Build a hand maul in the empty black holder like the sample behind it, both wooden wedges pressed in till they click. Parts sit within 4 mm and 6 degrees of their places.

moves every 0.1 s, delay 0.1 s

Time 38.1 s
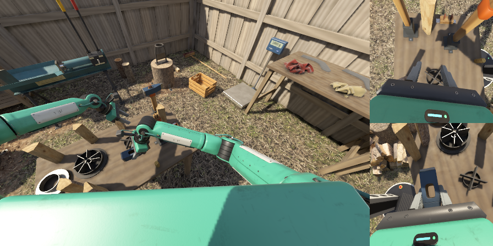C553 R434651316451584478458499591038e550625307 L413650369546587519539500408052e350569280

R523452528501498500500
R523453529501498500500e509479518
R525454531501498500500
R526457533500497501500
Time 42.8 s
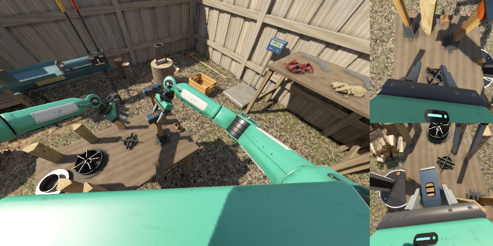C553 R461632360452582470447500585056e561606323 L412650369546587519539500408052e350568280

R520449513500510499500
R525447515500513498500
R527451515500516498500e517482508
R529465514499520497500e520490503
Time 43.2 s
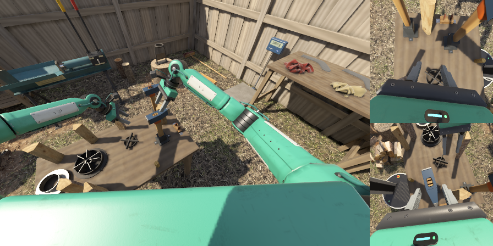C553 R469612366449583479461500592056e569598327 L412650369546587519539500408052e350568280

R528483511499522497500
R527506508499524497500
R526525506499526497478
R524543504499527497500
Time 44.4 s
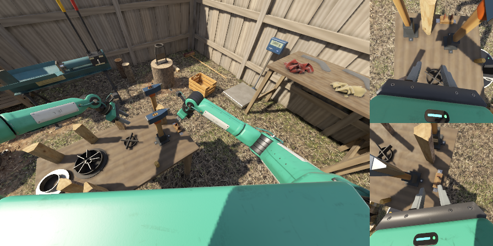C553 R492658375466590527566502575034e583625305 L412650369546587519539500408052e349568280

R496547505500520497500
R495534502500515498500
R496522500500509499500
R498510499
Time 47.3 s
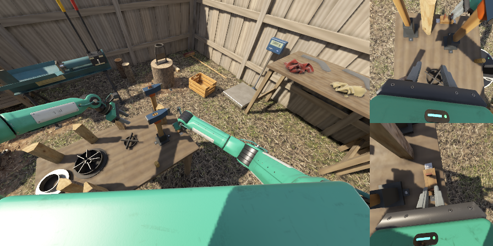C553 R490684379479591535585500553016e575631301 L412650369546587519539500408052e350568280

R501486499
R501493499
hold
hold
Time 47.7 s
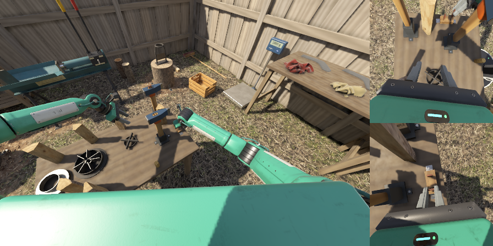C553 R490680379479591535585500553016e575630302 L412650369546587519539500408052e350568280

R500485497500494500500
R500470493500486500500
R500455490500479500500
R500446486499473500500e516480516
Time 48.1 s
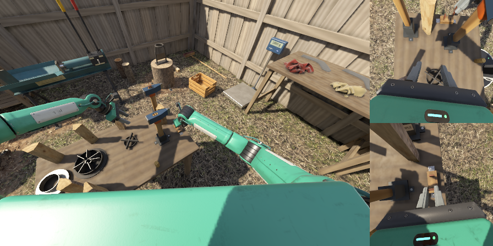C553 R490674378476591533580499560016e578628303 L412650369546587519539500408052e350568280

R501438485499470500500
R501436484499470500500
R500435483499469500500
R499436482499468500500
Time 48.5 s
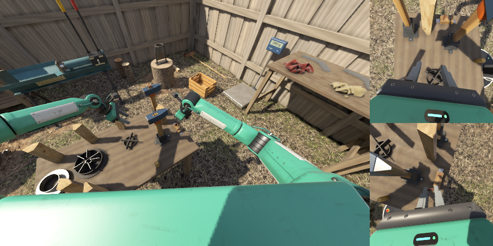C553 R490647371464592518545500589016e586615313 L412650369546587519539500408052e350568280

R496440481499468500500e496472522
R491443480499468500500e488473522
R482452479499468500500e479474521
R474461480500468500500e471475520
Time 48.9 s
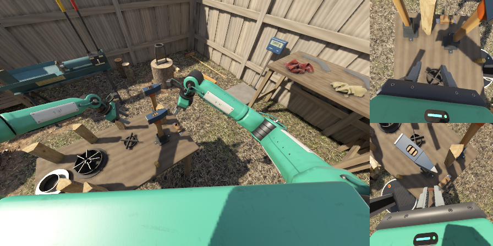C553 R486622364460592499500501600016e582604322 L412650369546587519539500408052e349568280

R464474483500470501500e461480517
R456485487500472501500e454483514
R456497494500478501500e454486510
R462505501501485501500e460491505
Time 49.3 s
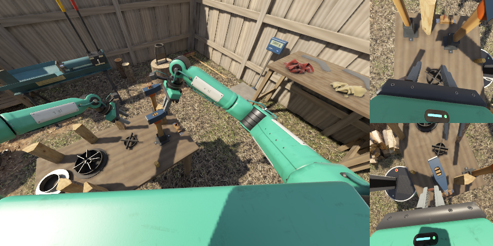C553 R472613358463592484462501593016e570598327 L412650369546587519539500408052e349568280

R473507503501491501500
R484505503501495501500
R494502501
R499500500500499500500
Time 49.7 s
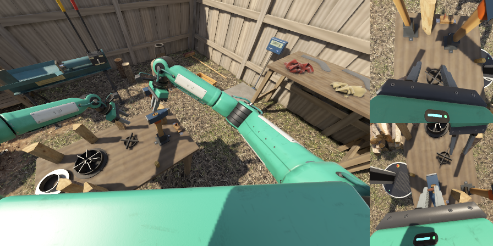C553 R460616359466591479448500585016e557595329 L412650369546587519539500408052e350568280

hold
hold
hold
R501499499
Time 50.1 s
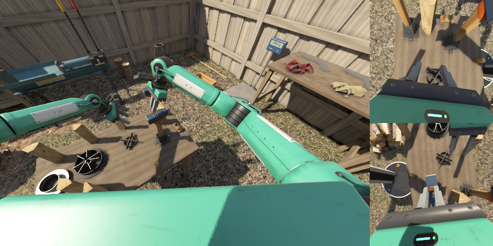C553 R459616359466591478447500585016e556594329 L412650369546587519539500408052e350568280

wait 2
R501503499
R501507499
R502509500
R502508499
R501510499
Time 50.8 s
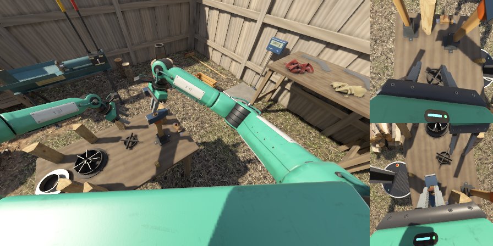C553 R459619360466591478447500585016e556595328 L412650369546587519539500408052e350568280

R501512499
R501511499
R501509499
R501507499
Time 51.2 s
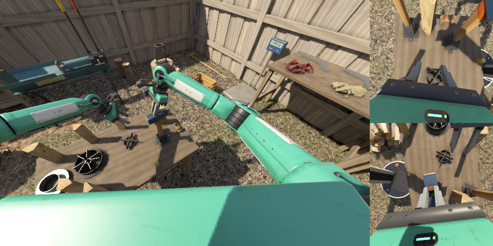C553 R459624360466591478447500585016e557598327 L412650369546587519539500408052e350568280

R501506498
R501505498
hold
hold
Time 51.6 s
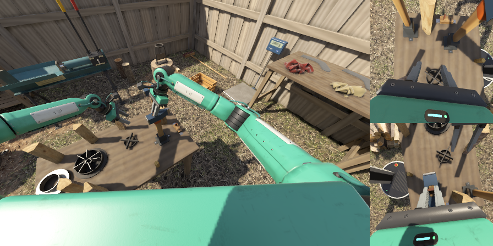C553 R459625360466591478447500585016e557598327 L412650369546587519539500408052e350568280

R501504499501500500514
hold
hold
hold
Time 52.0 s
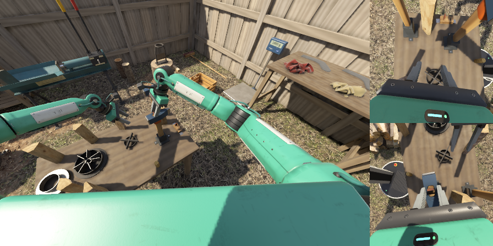C553 R459625360465591479447499585029e557598327 L412650369546587519539500408052e350568280

R507500501500503500500
R517494505500508500500
R531487512500515501500
R543481518500522502500e538505496
R548485521500527502500
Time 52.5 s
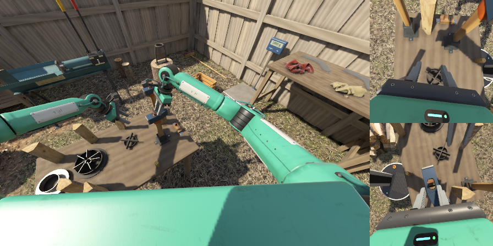C553 R468622363462591485461499592030e569600326 L413650369546587519539500408052e350568280

R545495522501530502500
R537510522501531502504
R528524521500531502500
R519538519500530502500
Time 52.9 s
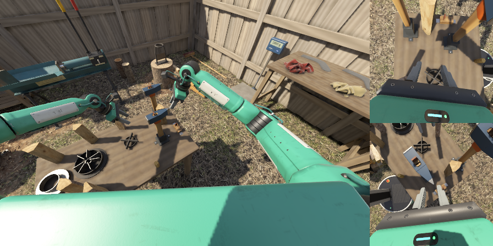C553 R485623373456590504504497600034e583605321 L412650369546587519539500408052e349568280

R511548517501530502500e506530479
R506556514501530503500
R500559511502529504500
R497560510503528504500
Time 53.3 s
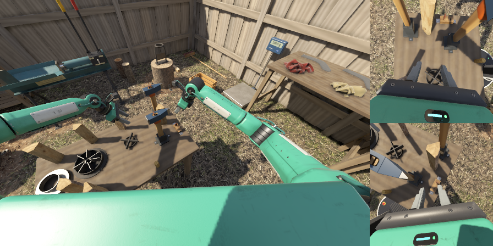C553 R490644380459588523546498589034e585618311 L412650369546587519539500408052e349568280

R495561509503527504500
R494558507502525504500
R494552506502522503500
R495542505502517503500
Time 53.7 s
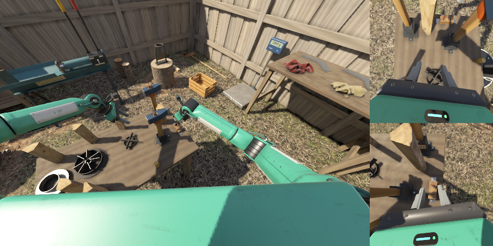C553 R488666384465585539573499568034e580627304 L412650369546587519539500408052e349568280

R497530503501512502500
R499516502501507501500
R500506500501503500500
hold
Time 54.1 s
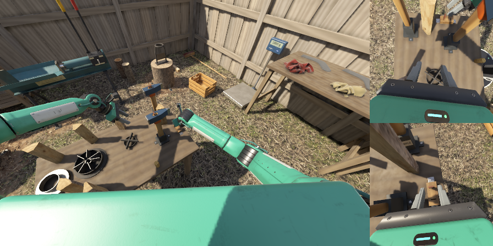C553 R487680386471584546585500553034e573633299 L412650369546587519539500408052e350568280

hold
hold
hold
R498508501499500500500
R496516503499499500500
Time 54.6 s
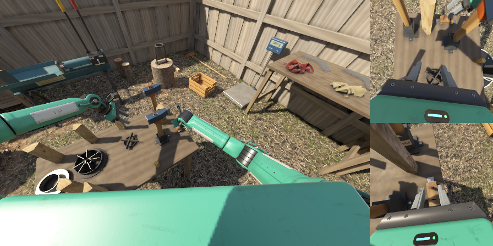C553 R486682386471584546585500553034e572633299 L412650369546587519539500408052e350568280

R497516503
R499509501
R500504500
hold
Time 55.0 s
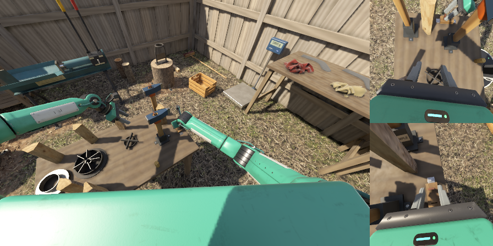C553 R485687387471584545584500554034e570633299 L412650369546587519539500408052e350568280

hold
R501499499500500500466
hold
hold
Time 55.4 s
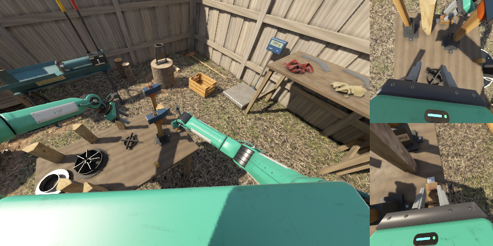C553 R485687387471584545584500554019e570633299 L412650369546587519539500408052e350568280

hold
R501497499
R501491499
R501484499
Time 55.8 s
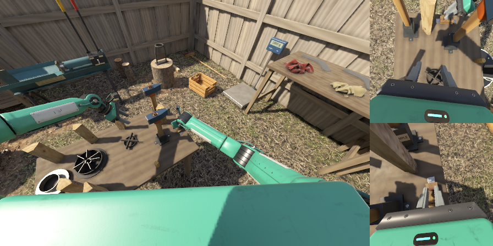C553 R485686387471584545584500554016e570633299 L412650369546587519539500408052e350568280

R501481499
R501483499
R501489499
hold
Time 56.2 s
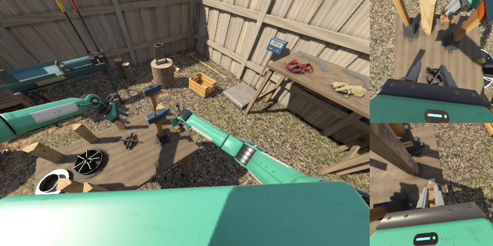C553 R485679387471584545585500553016e572632301 L412650369546587519539500408052e350568280

hold
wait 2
R507488493500495500500e509499499
R513474486500488500500
R519460478500481501500
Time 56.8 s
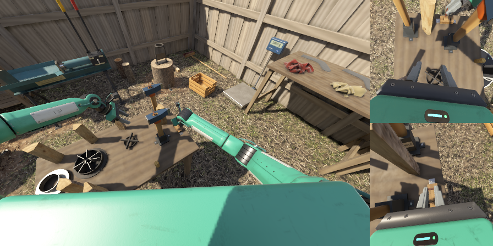C553 R487676385469584544582500558016e577631300 L412650369546587519539500408052e350568280

R520450473500476501500
R517443470500473501500
R510440470500471501500
R499439471500469502500
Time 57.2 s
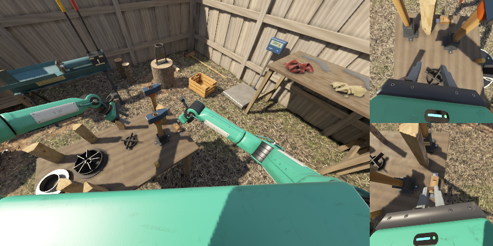C553 R493655375455584531558500582016e593623303 L412650369546587519539500408052e349568280

R489438472500467503500
R479441475501467502500e490476525
R474447479501467502500
R473457483500467501500
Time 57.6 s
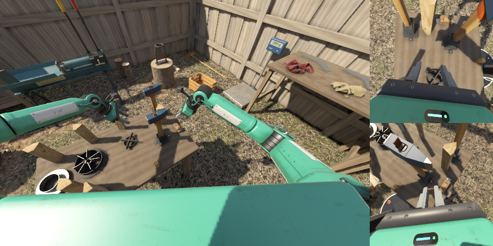C553 R489634365444582512521500598016e595615310 L412650369546587519539500408052e349568280

R475467487500468499500
R475475491501469498500
R473481495501471498500
R468489499501476499500
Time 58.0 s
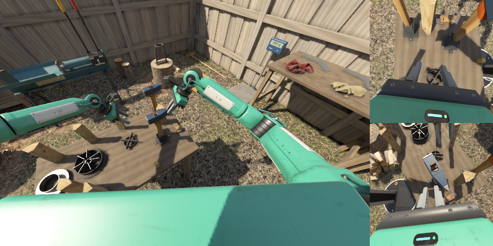C553 R476618360447583483469500595016e578602324 L412650369546587519539500408052e350568280

R466494502501481499500
R472497503501488499500
R481498503501494500500
R491499501
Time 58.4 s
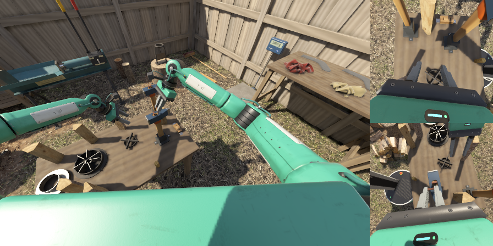C553 R463616361454584471447500585016e563596328 L412650369546587519539500408052e350568280

hold
R502499499500500500500
hold
hold
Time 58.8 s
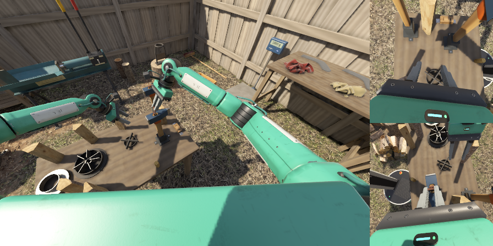C553 R462616361454584471446500584016e562595328 L412650369546587519539500408052e350568280

hold
hold
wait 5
R502504499
R503508500
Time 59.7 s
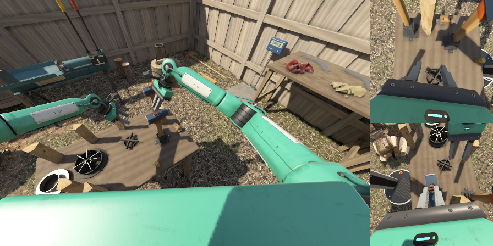C553 R462616361454584471446500584016e562596328 L412650369546587519539500408052e350568280

R503511500
R502511499
R501512499e497509496
R501512499
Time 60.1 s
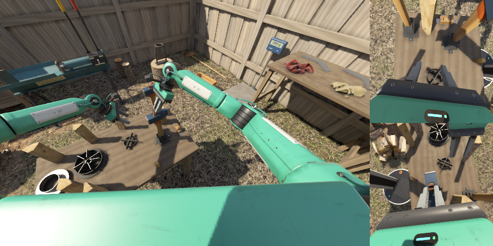C553 R462621361454584470446500584016e563597327 L412650369546587519539500408052e350568280

R501510498
R501507499
R501504499
R501504499500501500500
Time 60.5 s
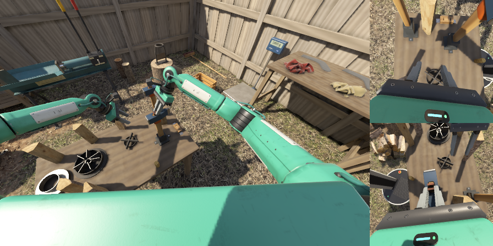C553 R462624361454584471446500584016e562600326 L412650369546587519539500408052e350568280

hold
hold
R501504499500500499512
hold
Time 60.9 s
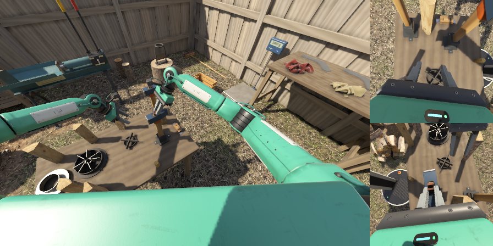C553 R462624362453583471446500584016e562600326 L412650369546587519539500408052e350568280

hold
hold
R501500498
R501491498
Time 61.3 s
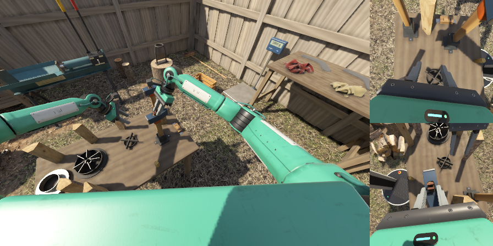C553 R462625362454584471446500584027e562600326 L412650369546587519539500408052e350568280

R501482499
R501480499502500497500
R501486498505500493500
R501494498508500489500
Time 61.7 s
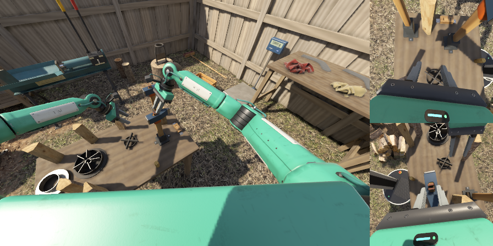C553 R462620361455585471447500585028e562597327 L412650369546587519539500408052e350568280

R502499499510499485472
R502502500511499484500
R501502500511500484500
R502503499511500484500
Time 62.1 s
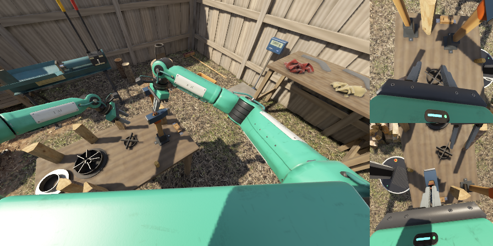C553 R462619362476596485446500584000e557587331 L412650369546587519539500408052e350568280

R502502499510500484500
R502501499509500487500
R501500499507500490500
R502504499
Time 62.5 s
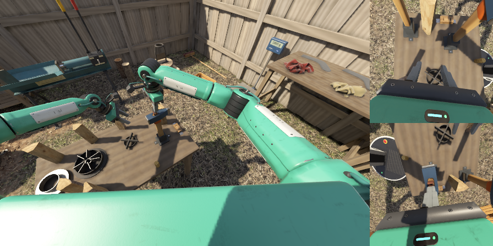C553 R463620362495600497446500584000e552582333 L412650369546587519539500408052e350568280

R502509499501500498500
R502511499
R501512499
R501516499
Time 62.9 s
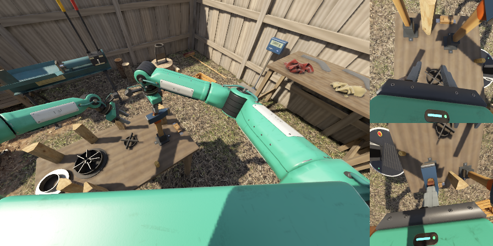C553 R463622362500600501446500584000e550581333 L412649369546587519539500408052e350568280

R501520499
R501521499
hold
hold
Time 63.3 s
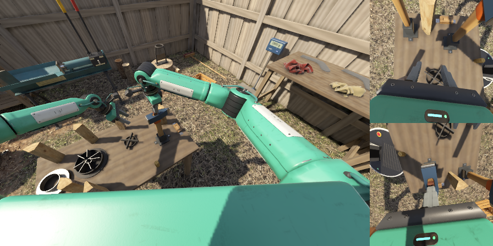C553 R462622363499600501446499584000e549582334 L412650370546587519539500408052e350568282

hold
R503512499e499509497
R502504499
R499498498
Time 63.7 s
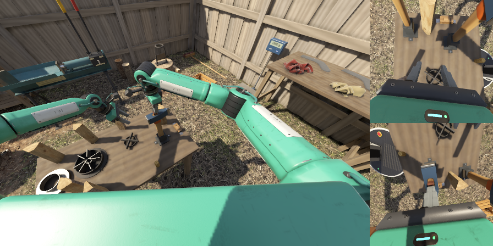C553 R462622362500600500446500584000e549582333 L412650370546587519539500408052e350568281

R496493495
R493492491
R491495490
R494503493
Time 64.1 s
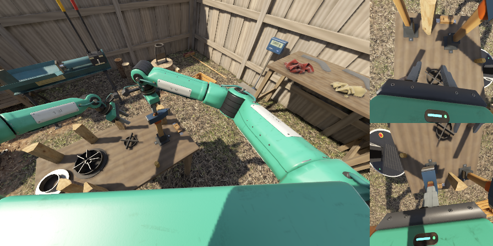C553 R460620360500600500446500584000e548581332 L412650369546587519539500408052e350568280

R498508498
R501511500
R501510499
R502515499
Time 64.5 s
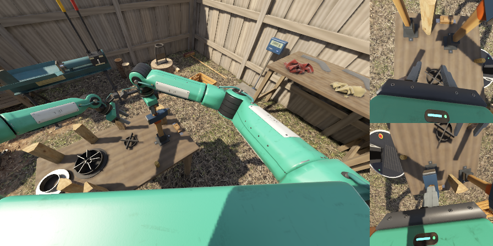C553 R458622359500600500446500584000e546582332 L412650369546587519539500408052e350568280

R502518500
hold
R503519500
R503519500
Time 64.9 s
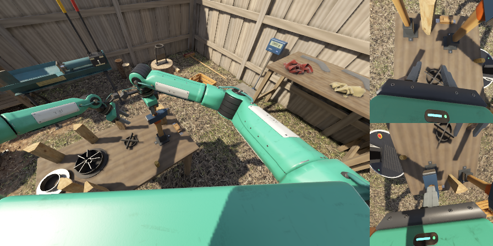C553 R458623360500600501446499584000e546582333 L412650370546587519539500408052e350568281

hold
R503517500
R503511500
R503504500
R502497500
R504490499499500501540
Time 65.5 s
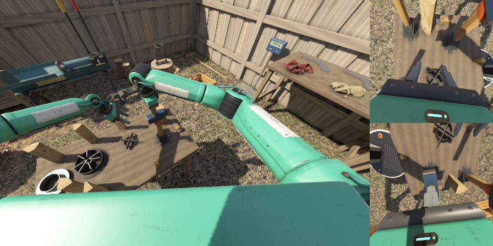C553 R458622360500600500446500584000e546581332 L412650369546587519539500408052e350568280

R513485497499500502540
R525483495498501504540e529491506
R537482492494502511540e550500504
R545480489489503518540
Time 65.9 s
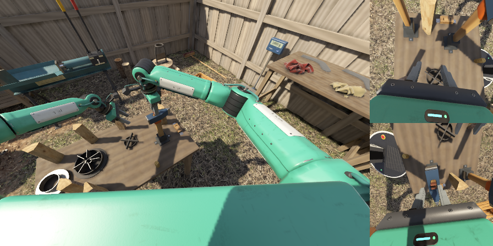C553 R465616358496600498447500585051e559580334 L413650369546587519539500408052e350568280

R546480485486504523528
R543480482485505525500
R539481480486505522500
R535482481489505518500
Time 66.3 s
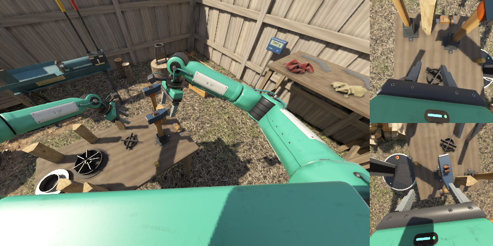C553 R483608352463591481452499588090e586591327 L412650369546587519539500408052e349568280

R526485486493503512500
R519489491496502506500
R509494495498500502500
hold
